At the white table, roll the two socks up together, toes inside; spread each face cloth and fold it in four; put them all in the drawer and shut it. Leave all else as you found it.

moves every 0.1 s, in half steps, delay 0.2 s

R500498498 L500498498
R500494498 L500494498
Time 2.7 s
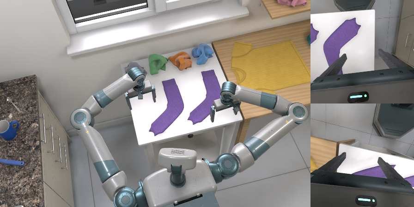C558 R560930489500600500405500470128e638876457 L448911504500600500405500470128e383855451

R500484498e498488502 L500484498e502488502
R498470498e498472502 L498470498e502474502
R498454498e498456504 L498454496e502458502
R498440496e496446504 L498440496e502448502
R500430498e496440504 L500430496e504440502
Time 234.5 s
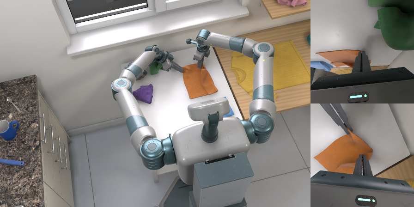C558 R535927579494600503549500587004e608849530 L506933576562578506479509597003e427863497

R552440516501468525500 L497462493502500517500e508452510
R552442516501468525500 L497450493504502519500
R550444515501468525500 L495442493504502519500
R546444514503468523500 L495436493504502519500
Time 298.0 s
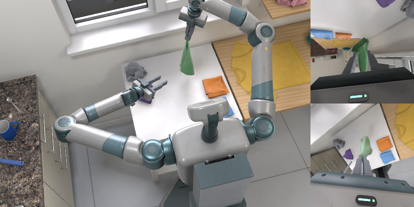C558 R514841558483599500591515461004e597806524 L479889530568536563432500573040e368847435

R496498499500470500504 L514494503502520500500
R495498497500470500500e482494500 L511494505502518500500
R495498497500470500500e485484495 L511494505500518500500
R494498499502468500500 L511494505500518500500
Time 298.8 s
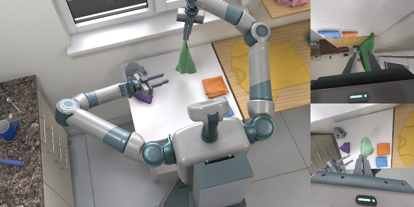C558 R511841558484599494599516494004e592805524 L482888532581535547449500586040e374826445

R496498499500470500500e480486496 L512494503500520500500e529476535
R495498497500470500500 L512494503502520500500e525484534
R494498499500470500500 L512494503502520500500e523492534
R494498499500470500500 L512496503500518498500e523494534
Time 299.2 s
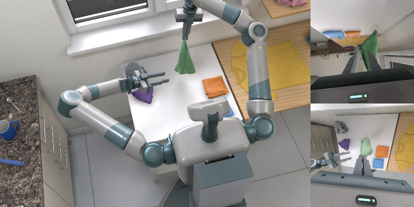C558 R510841558486599491598515511004e589804524 L484887533586535538460500591040e379819451

R496498499500470500500 L511496505500518498500e523498534
R496498499500470502500e478496497 L512496503500518498500e522502532
R497498497500472502500 L510496502500518500500e518504529
R498498498502478500500e483486494 L508496502500514500500e513508523
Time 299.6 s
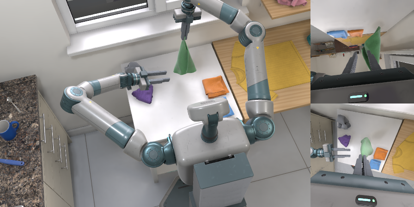C558 R509841558487599488595515527004e586804524 L486887534590534529470500595040e382817456

R498498498502484500500 L506496501500510500500e507512516
R500498498502490500500 Le504514511
R500498498500494500500 L504498499500504500500
R502498498
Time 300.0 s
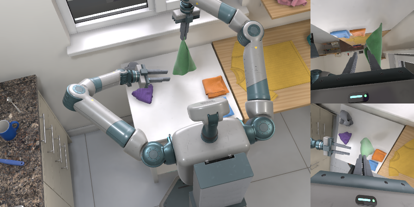C558 R508841558489599487591515538003e584802523 L486887534592534521477500597040e384818459

L502498498
hold
hold
hold
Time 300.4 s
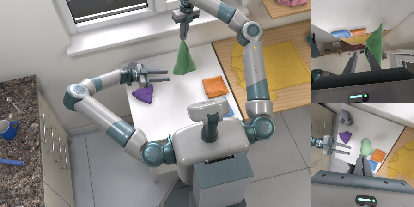C558 R508841558489599487590515540003e583802523 L487887534592534520478500598040e385819460

hold
hold
hold
hold
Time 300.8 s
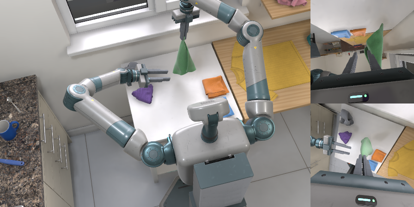C558 R508841558489599487590515540003e583802523 L487887534592534520478500598040e385819460

hold
hold
hold
hold
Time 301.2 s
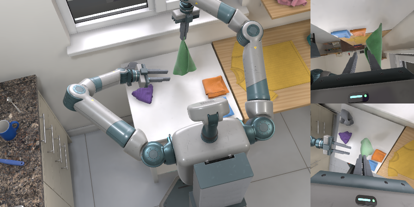C558 R508841558489599487590515540003e583802523 L487887534592534520478500598040e385819460

hold
hold
hold
hold
hold
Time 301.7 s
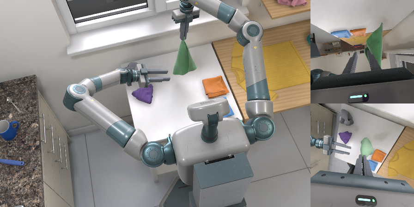C558 R508841558489599487590515540003e583802523 L487887534592534520478500598040e385819460

hold
hold
hold
hold
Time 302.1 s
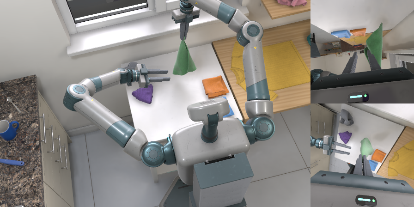C558 R508841558489599487590515540003e583802523 L487887534592534520478500598040e385819460

hold
hold
hold
hold
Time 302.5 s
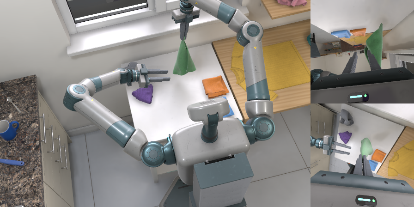C558 R508841558489599487590515540003e583802523 L487887534592534520478500598040e385819460

hold
hold
hold
hold
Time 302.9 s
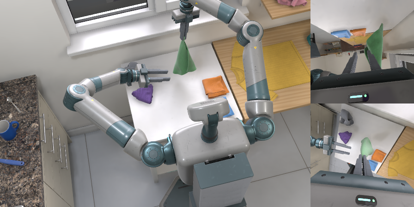C558 R508841558489599487590515540003e583802523 L487887534592534520478500598040e385819460

hold
hold
hold
hold
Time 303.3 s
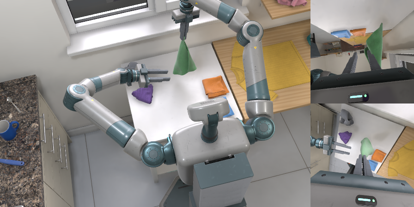C558 R508841558489599487590515540003e583802523 L487887534592534520478500598040e385819460

hold
hold
L506498499500500500490
L514498501e502512509
L525498506e501524513
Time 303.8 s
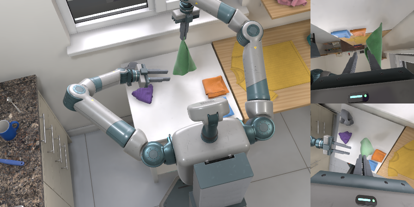C558 R508841558489599487590515540003e583802523 L487887534592534520478500598035e385819460

L537498508e504534519
L552500514e512534529
L564502517
L574502519
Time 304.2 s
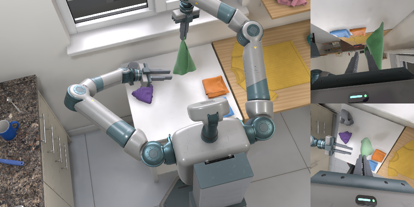C558 R508841558489599487590515540003e583802523 L490887535592534520479500598030e385821461

L575502521
L577504522
L576508519
L574514519
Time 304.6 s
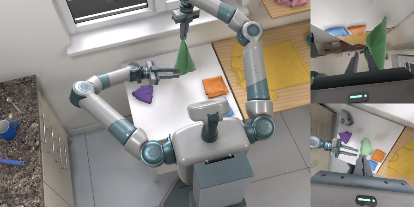C558 R508841558489599487590515540003e583802523 L502887539592534520479501598030e389825467

L572518518
L564518515
L553518512
L539512507
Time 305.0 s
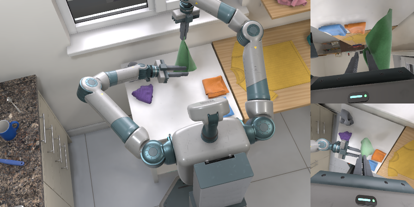C558 R508841558489599487590515540003e583802523 L513890542592534520479501598030e395828475

L526508504
L514502501
hold
hold
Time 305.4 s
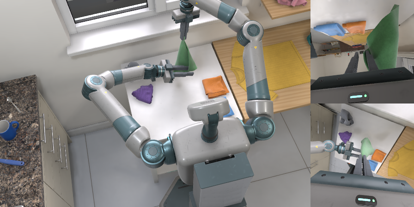C558 R508841558489599487590515540003e583802523 L520892544592534520479501598030e400831480

hold
hold
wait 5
L500498498502500500493
hold
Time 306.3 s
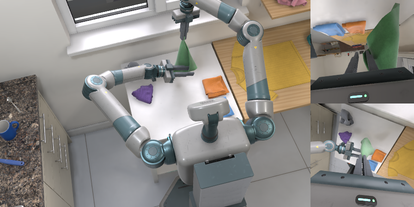C558 R508841558489599487590515540003e583802523 L520892544592534520478500598030e400831480

L500498498500500500493
hold
L502498498500500500494
hold
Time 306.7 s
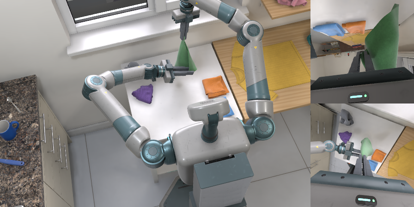C558 R508841558489599487590515540003e583802523 L520892544592534520478500598016e400831480

L502498498500500500497
hold
L500500498500500500497
hold
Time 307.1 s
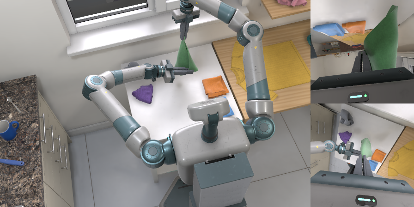C558 R508841558489599487590515540003e583802523 L520892544592534520478500598004e400831480

hold
hold
hold
L503498497500500500504
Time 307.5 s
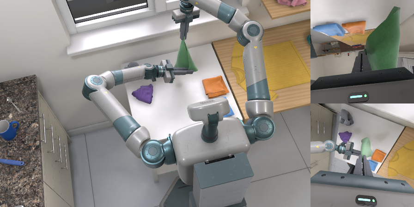C558 R508841558489599487590515540003e583802523 L520893544592534520478500598003e400832480

hold
hold
L500498498
hold
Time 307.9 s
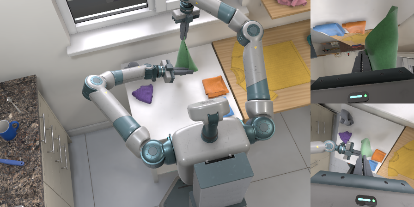C558 R508841558489599487590515540003e583802523 L520892544592534520478500598003e400832480

hold
hold
hold
R503498495500502500500 L497496495500500502500
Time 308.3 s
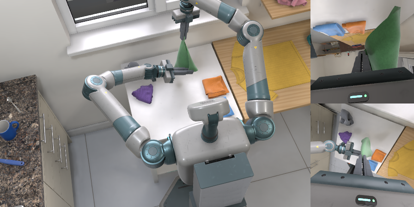C558 R508841558489599487590515540003e583802523 L520892544592534520478500598003e400832480

R506496491500504500500 L492492492499500504500
R509496486500510500500 L478486487498500508500
R513494478500516500500 L468480480497500512500
R517494471498524500500 L453474471498500516500
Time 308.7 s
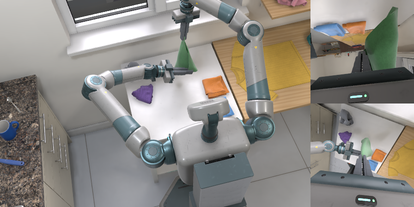C558 R508841558489599487591515539003e584801523 L519892543592535520478500598003e400831480

R521492464498532500500 L442468464498500520500
R523494460498536500500 L437464459495500523500
R524494456498538500500 L436464457495500523500
R524496456498538500500 L438464455494502525500
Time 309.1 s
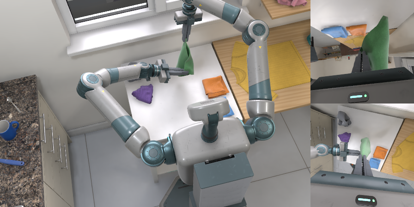C558 R511840554488599488595515526003e589800522 L511888539588542520478499598003e398820475

R524496456496538499500 L440466456494502525500
R522496456496538499500 L446466457492502525500e519404453
R523498454496538499500 L450468458492500525500e518416455
R521498453496538499500 L456470459494500525500e516426455
